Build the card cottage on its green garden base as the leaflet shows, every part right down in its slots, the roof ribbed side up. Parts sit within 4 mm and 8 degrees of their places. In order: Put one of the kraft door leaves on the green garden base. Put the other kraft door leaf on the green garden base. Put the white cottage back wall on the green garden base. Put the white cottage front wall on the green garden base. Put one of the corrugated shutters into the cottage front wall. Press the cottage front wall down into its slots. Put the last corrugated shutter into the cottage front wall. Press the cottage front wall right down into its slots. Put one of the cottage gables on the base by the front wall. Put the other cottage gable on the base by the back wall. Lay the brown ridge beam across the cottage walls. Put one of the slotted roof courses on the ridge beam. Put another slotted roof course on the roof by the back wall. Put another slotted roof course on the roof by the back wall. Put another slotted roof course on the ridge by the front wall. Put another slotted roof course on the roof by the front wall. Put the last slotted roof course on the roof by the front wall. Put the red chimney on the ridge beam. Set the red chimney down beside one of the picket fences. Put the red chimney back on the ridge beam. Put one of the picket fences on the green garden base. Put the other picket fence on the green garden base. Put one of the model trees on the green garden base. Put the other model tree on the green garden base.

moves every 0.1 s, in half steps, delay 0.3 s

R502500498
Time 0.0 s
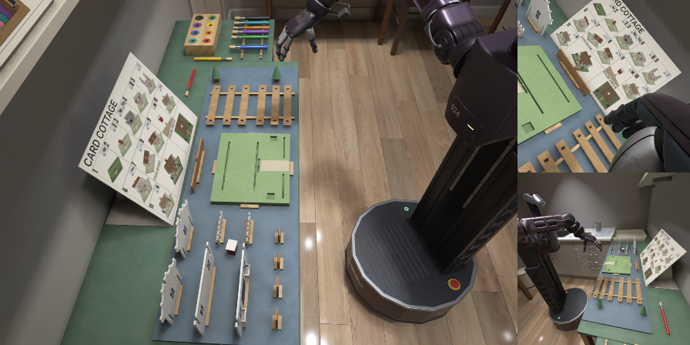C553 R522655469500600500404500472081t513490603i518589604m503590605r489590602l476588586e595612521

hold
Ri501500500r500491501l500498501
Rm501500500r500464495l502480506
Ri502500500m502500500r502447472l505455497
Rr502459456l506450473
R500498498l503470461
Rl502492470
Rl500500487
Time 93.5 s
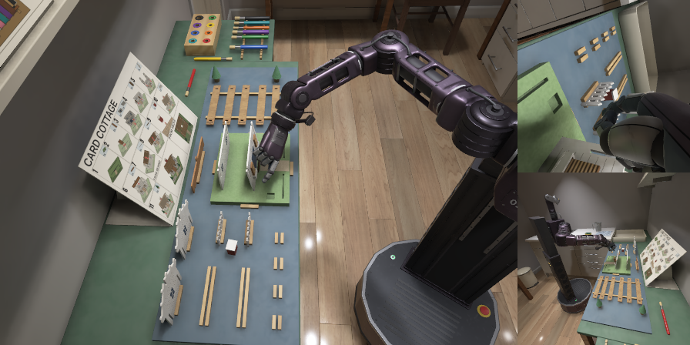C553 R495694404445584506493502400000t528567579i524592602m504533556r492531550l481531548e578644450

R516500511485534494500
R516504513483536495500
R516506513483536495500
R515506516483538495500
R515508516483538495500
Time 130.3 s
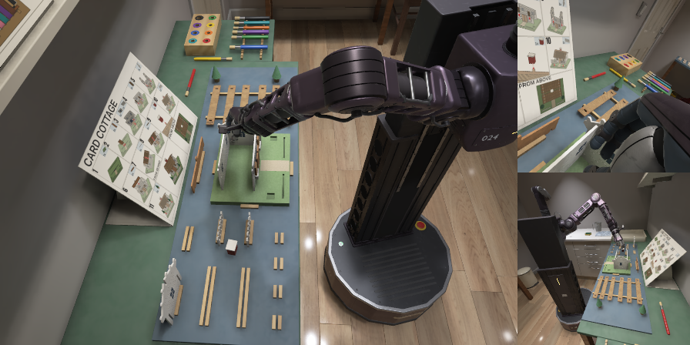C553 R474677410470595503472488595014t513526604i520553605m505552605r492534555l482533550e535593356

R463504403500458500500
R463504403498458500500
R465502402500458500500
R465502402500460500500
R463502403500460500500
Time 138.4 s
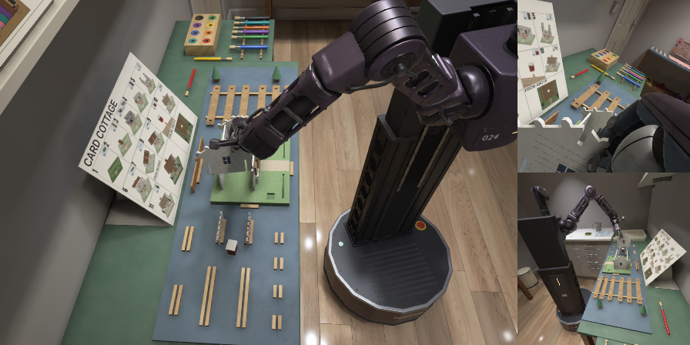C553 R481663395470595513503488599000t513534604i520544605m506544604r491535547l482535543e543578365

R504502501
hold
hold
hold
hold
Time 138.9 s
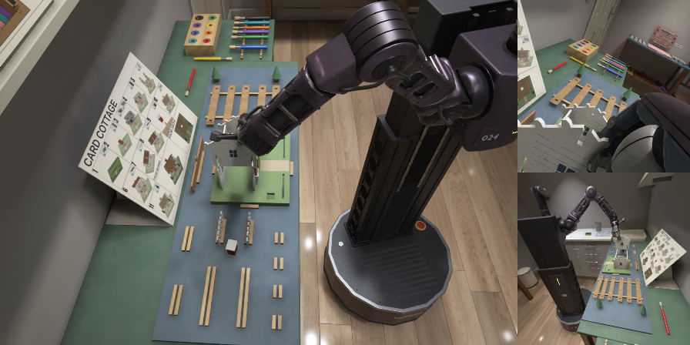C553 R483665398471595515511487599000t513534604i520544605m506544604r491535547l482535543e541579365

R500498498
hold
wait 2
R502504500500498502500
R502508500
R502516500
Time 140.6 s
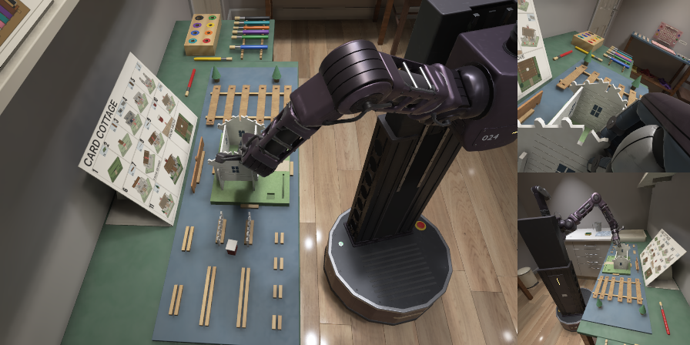C553 R483683398471594515510487599000t513534604i520544605m506544604r491535547l482535543e534590360

hold
hold
R502500500
hold
Rt503519491i497489495m499491495
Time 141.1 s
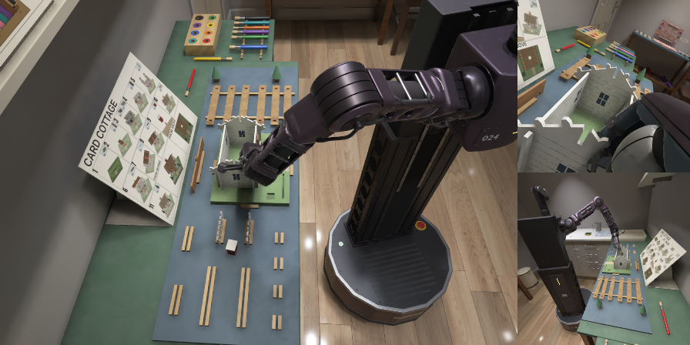C553 R483690398470594515510487599000t513534603i520544605m506544604r491535547l482535543e531597358

Rt501500500i500499500m500499500
Rt500498500i500502500m500502500
Rt500496500i500504500m500504500
Rt500494500i500508500m500507500r500500501l500500501
Rt500494500r500498503l500499503
Rt500497501i500504500r500499505
Rr500499503l501498503
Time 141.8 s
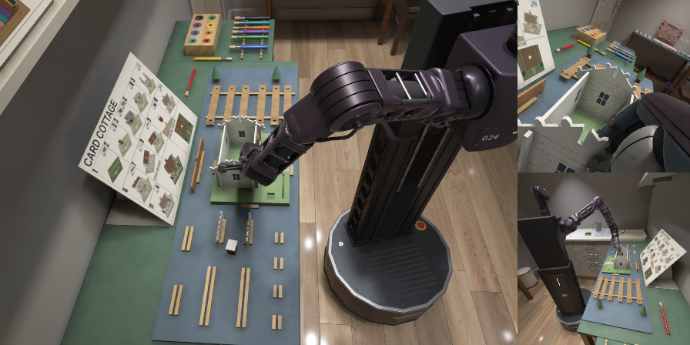C553 R483690398471594515510487599007t513529604i520549606m506549605r491535547l482535544e531597358

Rl501499503
Rr500500502l501499502
hold
Rr500500502l500500501
R502492500r500500502l500500501
R502480500
R502460500l500500501
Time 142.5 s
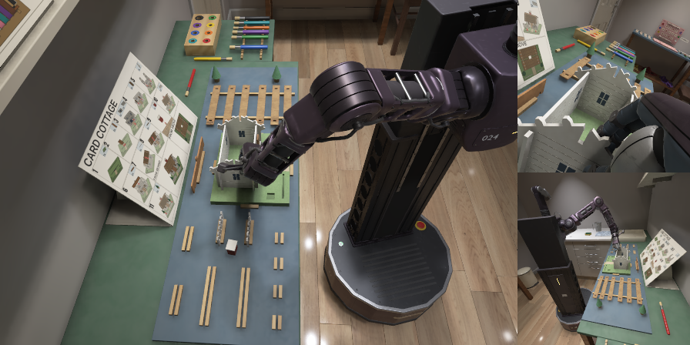C553 R483690398471594515510487599014t513526605i520553606m506553605r492534553l482532548e531597358

R502440502500498500500r500500501
R496436503502490498500
R485452509505478493500
R474472513509468490500
R470488513510464488500
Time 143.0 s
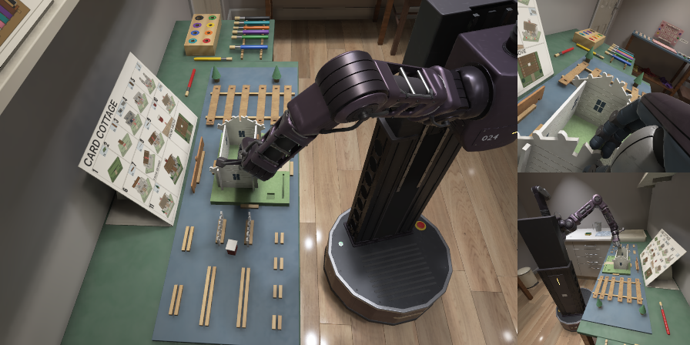C553 R482682398470594515509488599014t513526605i520553606m506553605r492534555l482532550e535590360

R469496511510462488500
R470502513508462488500
R472504513509462490500
R472504513509462490500
R472504513509462490500
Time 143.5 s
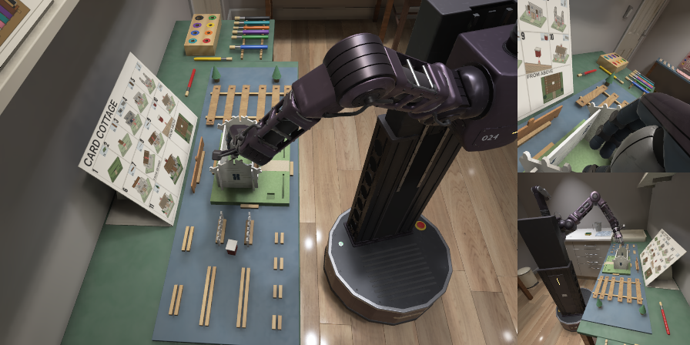C553 R476677401475596514480481596014t513526605i520553606m506553605r492534556l482532550e535589361

R470504513509464490500
R470504513508462488500
R468504514508462488500
R469504511509462490500e491558457
R472506513509464490500e494594430
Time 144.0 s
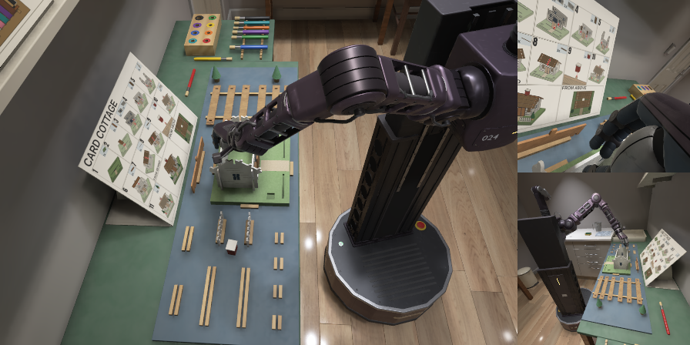C553 R468678404480597513450478584014t513526605i520553606m506553605r492534556l482532550e532593360

R476508512508464488500e492604439
R471508511508462488500e484578476
R469510511507462491500e479548506
R470512515507462491500e473532523
R470516515509462490500e471526531
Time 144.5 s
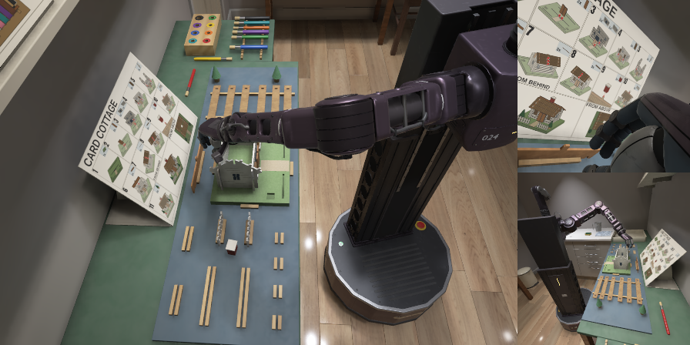C553 R461680407486598515424479562014t513526605i520553606m506553605r492534556l482532550e530611350

R470520513509462490500e470522538
R471528511508464488500e469518544
R472536513508464488500e468520550
R474544513509466490500e468524552
R475552510507468493500e472524551
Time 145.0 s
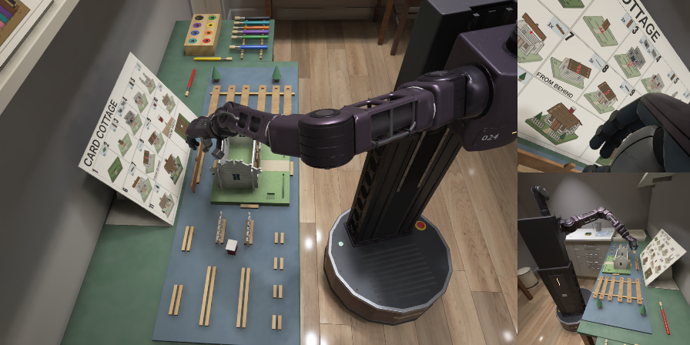C553 R454684410489598517408483537014t513526605i520553606m506553605r492534556l482532550e525616355

R481556507505474493500e476524549
R489558504503482495500e479526544
R494556503502490498500e486524535
R498546500
R502530500500498500500
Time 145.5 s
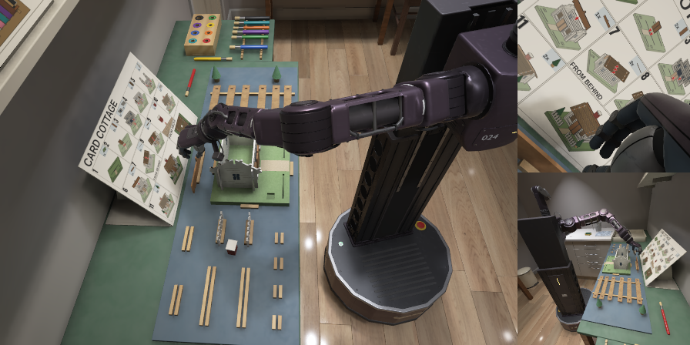C553 R447697413493597521401491508014t513526605i520553606m506553605r492534556l482532550e517623368

hold
hold
R502498498
hold
hold
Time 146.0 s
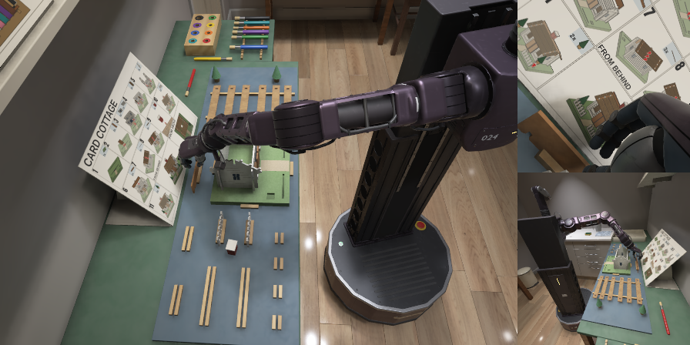C553 R446705414493597521400492504014t513526605i520553606m506553605r492534556l482532550e515626372

R502510500
R502520500
R502526500500500502500
R502524500
hold
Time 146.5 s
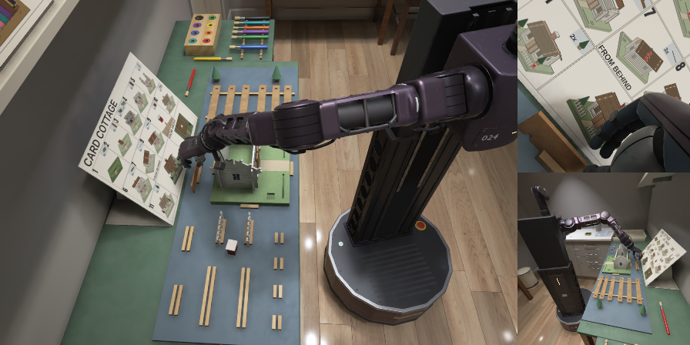C553 R446706414493597521400492504014t513526605i520553606m506553605r492534556l482532550e515626372

hold
hold
Rt500506500i500494500m499496501
hold
R502500498t500506500i500494500m500495500
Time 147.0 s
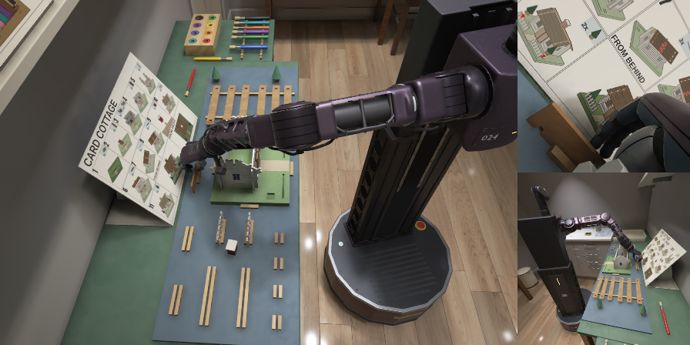C553 R445710414492597521401491504014t513526605i520553606m506553605r492534556l482532550e514629374

Rt500506500i500493500m500494500
R504498499t500506500m500494500
R504492499t500503499i499497499m500498499
R504484499t502518492i497491496m499493495r500500499l500501499
R502480498t504532482i496485492m499487491r500500497l501500498
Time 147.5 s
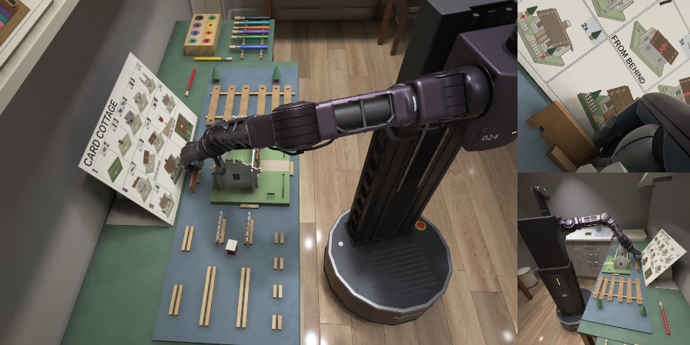C553 R445710414492597521401491504001t513532606i521545606m505546606r492534556l482532550e514629374

R502478500t506539474i495480489m499483489l501500498
R504486499i496479488r500500498l501500498
Rt506536476i497477488m500483489r500500498l501500498
Ri495478488r500500498
Rr500500498l500500498
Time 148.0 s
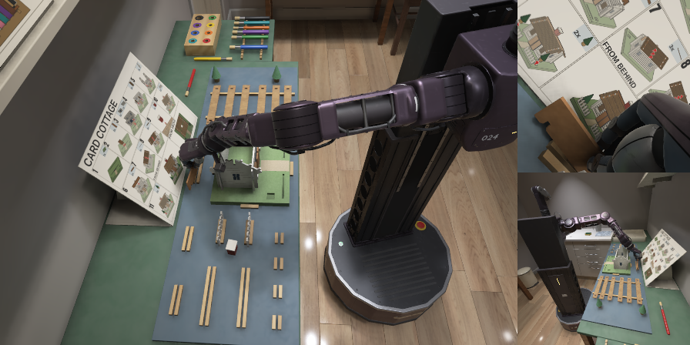C553 R445707414492597521401491504000t513535604i519546606m504545605r492534553l482533548e515627373

hold
R502492500r500500498l500500498
R502482500
R506462497
R510440496r500501498l500501499
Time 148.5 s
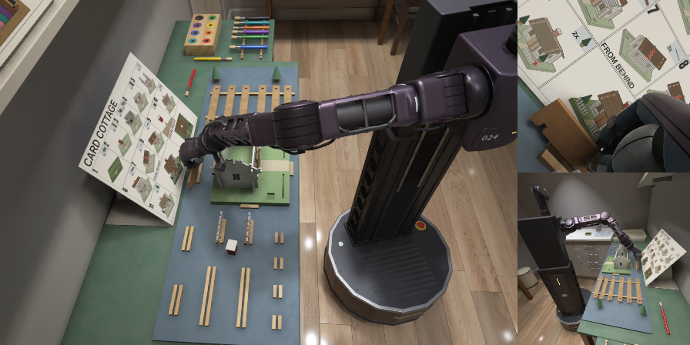C553 R445706414492597521401491504000t513535604i520545606m505545605r492533550l482533545e515627372

R520418497
R532404499500498502500
R548402496
R562408496501498504500e536450449
R576420493503498504500r499501499l500501499e540456449
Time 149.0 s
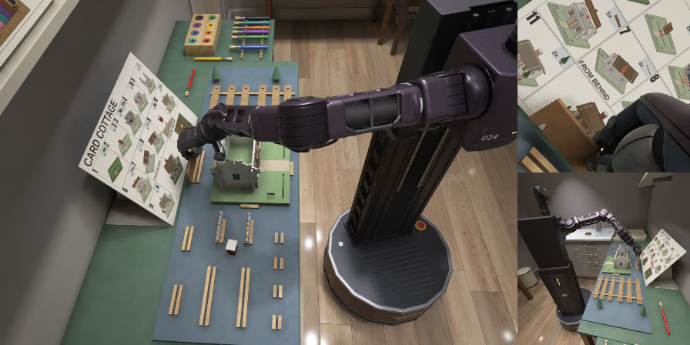C553 R447694413492597521401490504000t513535604i520545606m505545605r492534548l482534544e517621368

R588432493503496504500e543456452
R594442492503496504500e545444464
R594452494501496504500e542448473
R582472494
R560500496502498500500
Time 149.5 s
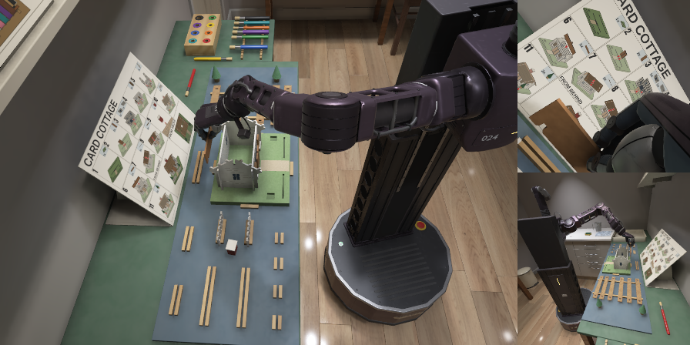C553 R464674412487597522401487501000t513535604i520545606m505545605r491535547l482535543e526609356

R536522496502498500500
R516530499
R506522501
R502510502
R504502499
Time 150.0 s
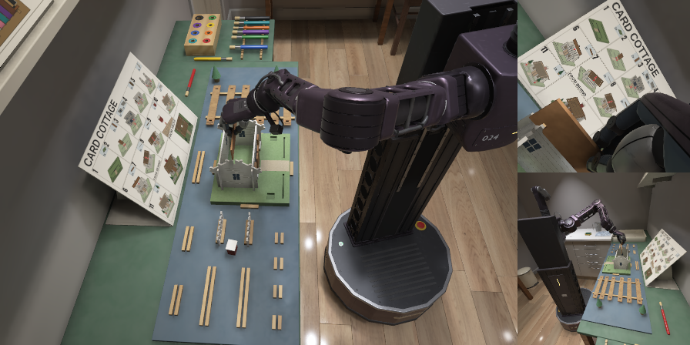C553 R478672411485596523401485499000t513535604i520545606m505545605r491535547l482535543e533603351

hold
hold
R502502500500504500500
R500502500500508498500
R500502500
R502500500500504500500
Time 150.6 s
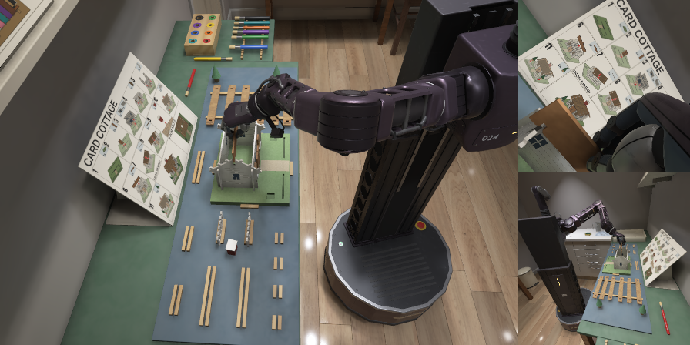C553 R479674411485596523401485499000t513535604i520545606m505545605r491535547l482535543e532604351

hold
hold
R502498500t505536477r500501500
hold
R502500500
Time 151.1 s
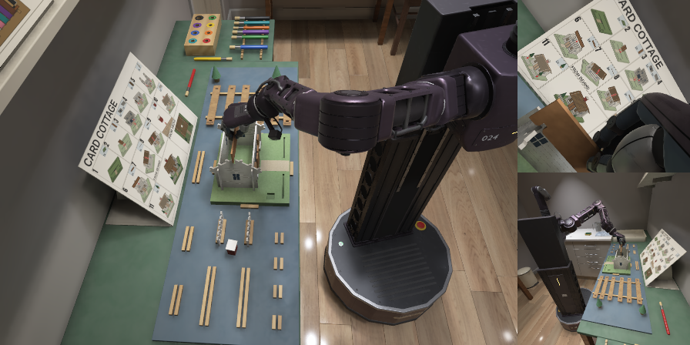C553 R478674412487596523401486503000t513535604i520545606m505545605r491536547l482535543e532603351

R502506502
R502512502
R502516500
R502520500
R502516500
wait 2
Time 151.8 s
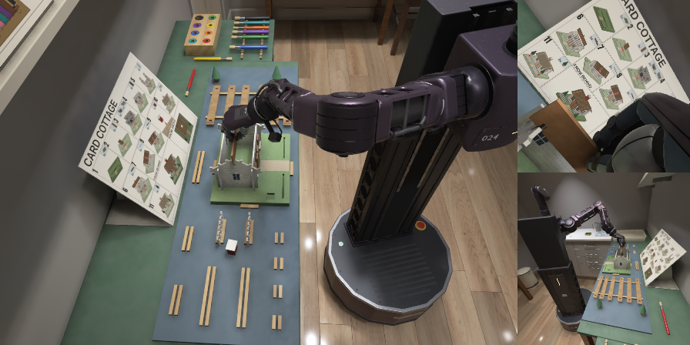C553 R478677412487596523401486503000t513535604i520545606m505545605r491536547l482535543e531605351

hold
R502508500
R502516500
R502522500
R502520498
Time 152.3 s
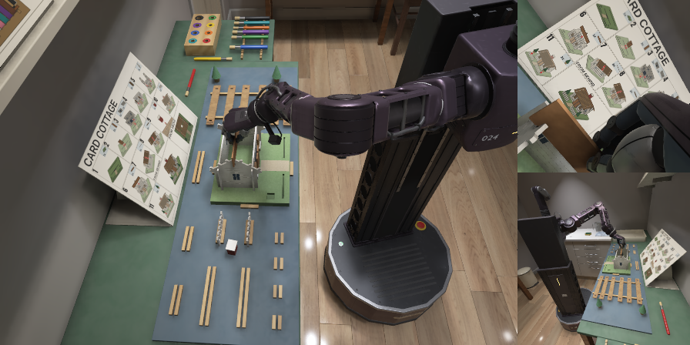C553 R478679412487596523401486503000t513535604i520545606m505545605r491536547l482535543e531606351

R502514498
hold
hold
hold
Rt502520491i497488495m499491495
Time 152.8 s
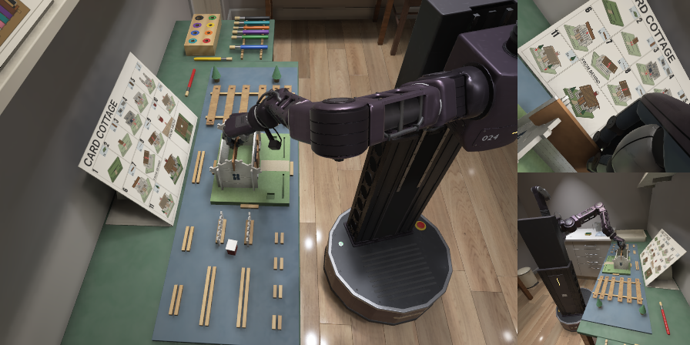C553 R478683411486596523401485503000t513535604i520545606m505545605r491536547l482535543e529608352

Rt501500500i500500501m500499500
R502502500t500498500i500502500m500502500
Rt500496500i500505500m501504500
Rt500493500i500507499m500508500r500500501l500500501
Rt500493499i501510499m500505500r500497503l500499504
Rt500496500i500508499m500502500r500498505l500499503
Ri500502499r500499503l501498503
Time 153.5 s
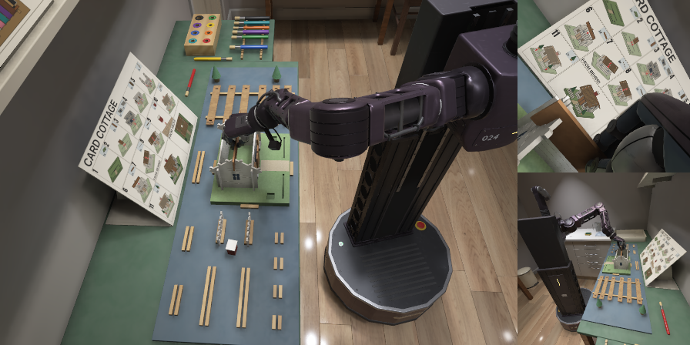C553 R478683411487596523401486503005t512531605i520547607m505549605r491536547l482535543e529608352

Ri499498499r500500502l501499503
Rr500500502
hold
Rr500500502l500500502
R502492500r500500502
R502480500
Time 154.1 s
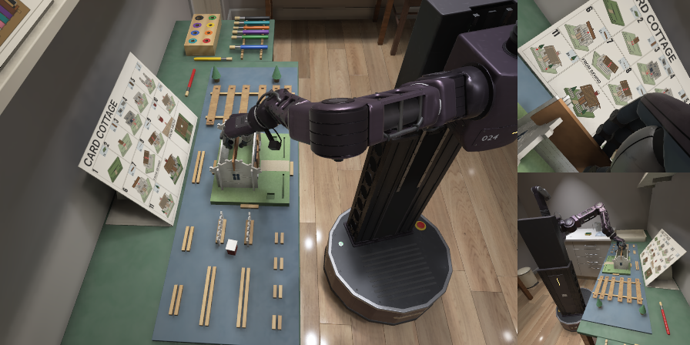C553 R478683411487596523401486503015t512525605i520553605m505552605r491534553l482533548e529608352

R504462499r500500501
R504444499
R502440500
R502450500
R502468500e510488496
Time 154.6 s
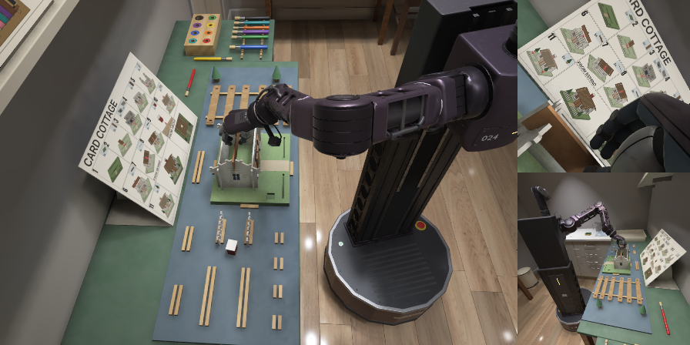C553 R478677411487596523401486503014t512525605i520553605m505552605r491534555l482533550e532604351

hold
hold
hold
hold
B499499499
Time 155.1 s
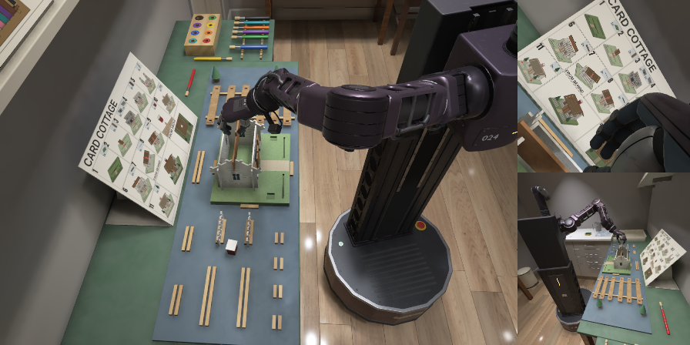C553 R478670411487596523401486503014t512525605i520553605m505552605r491534555l482533550e534601350

B494495489
B485488472
B475481454
B469477442
B468476440
B472479448
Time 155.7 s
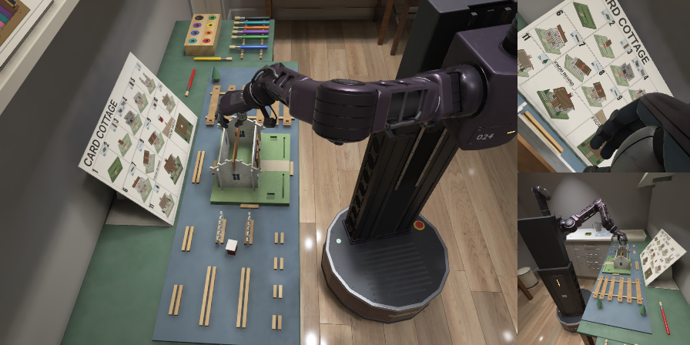C553 R473669425488596524402485510014t512525605i520553605m505552605r491534555l482533550e524601361

B481485465
B492494485
hold
hold
hold
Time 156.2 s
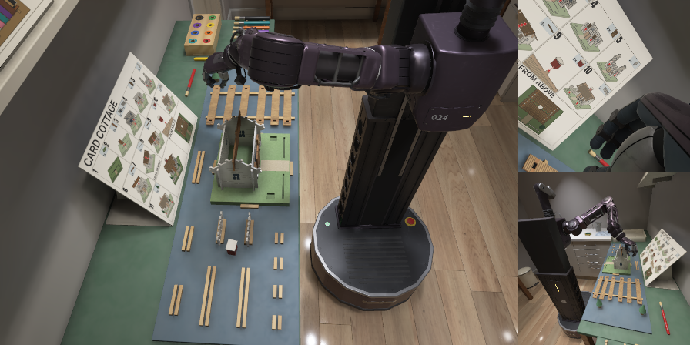C553 R464670460492597525404486525014t512525605i520553605m505552605r491534555l482533550e506601386

hold
hold
hold
hold
R500498502t500493500i500507500m500508500
